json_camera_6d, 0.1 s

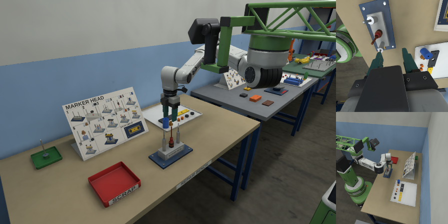R 10 25 1026, 0 89 45, -68 -33 65, 54. Base. Camera 1484, 0 -89 -45
{"arm": {"position": [0.010, 0.025, 1.026], "rotation": [-0.734, 0.308, -0.605, -0.679, -0.334, 0.654], "gripper": 0.054}, "base": [0.000, 0.000, 0.000]}

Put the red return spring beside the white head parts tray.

{"arm": {"position": [0.016, 0.043, 0.986], "rotation": [-0.735, 0.307, -0.604, -0.678, -0.330, 0.657], "gripper": 0.054}, "base": [0.000, 0.000, 0.000]}
